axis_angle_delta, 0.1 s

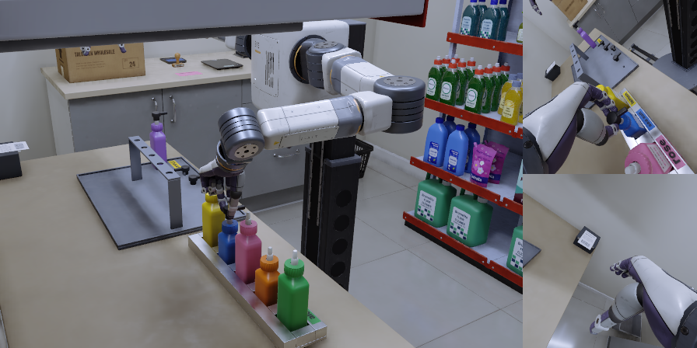R 489 -437 325, 0 0 -100, 100 0 0, 96, tips 15 -12 123, 21 106 124, 4 106 125, -13 107 122, -28 104 102. L 419 432 146, 1 -1 -100, 6 100 0, 16, tips 13 -30 124, 24 -61 125, 8 -62 125, -10 -43 56, -22 -42 51. Base. Camera 792 1346 640, -40 -83 -39, -90 43 1

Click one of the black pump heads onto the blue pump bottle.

right position: 0.3 0.3 0.0; rotation: -0.73 0.68 0.00 0.2; thumb: 0.0 0.0 0.0
left position: 0.0 0.4 -1.4; rotation: 0.42 0.90 -0.10 0.7; gripper: 0.2; thumb: 0.6 -3.6 -1.6; index: -0.4 1.9 -0.7; middle: -0.2 1.8 -0.8; ring: 0.0 0.1 0.0; little: 0.0 0.0 0.0
base: 0.0 0.0 0.0
